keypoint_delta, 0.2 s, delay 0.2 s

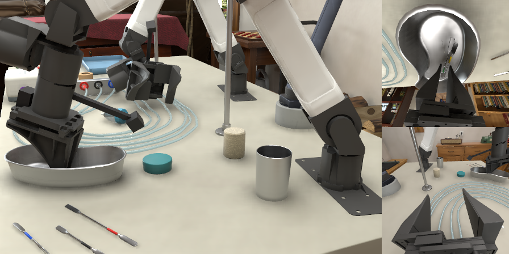R -64 202 950, 34 16 -93, -91 -18 -37, 75. L -208 285 610, -32 95 1, -9 -2 -100, 18. Camera 303, 0 33 94, 100 0 0

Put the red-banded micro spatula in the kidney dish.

R500500500 L503488498508503501511504501
